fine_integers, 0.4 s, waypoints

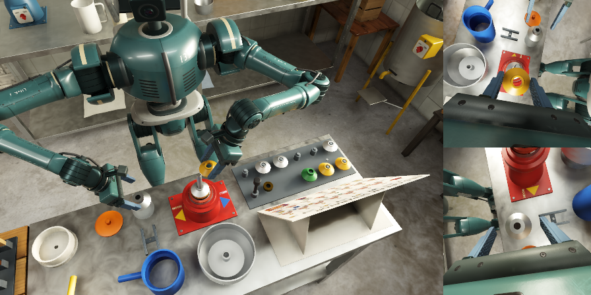R 347 -201 120, 1 49 -87, 100 0 0, 92. L 406 33 235, 0 -49 -87, -100 0 1, 54. Base. Camera 844 -93 926, -57 21 -80, 35 94 1
34736,-20078,11998,-19366,-19293,-5162,9176,40579,3348,23491,19337,-19313,5002,5397,0,0,0

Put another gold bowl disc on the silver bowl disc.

34736,-20076,12010,-19361,-19290,-5171,9176,40982,-57,23201,19328,-19288,5079,4497,-10,0,1
